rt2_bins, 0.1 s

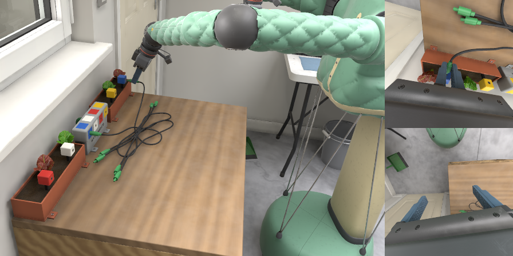R 483 -80 302, 0 0 -100, 0 100 0, 110. L 906 -69 99, 37 -6 -93, 17 98 0, 12. Camera 777 1308 710, -7 -86 -51, -100 4 8

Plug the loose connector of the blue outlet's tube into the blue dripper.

0 128 128 128 128 128 128 0 131 128 128 128 128 128 255
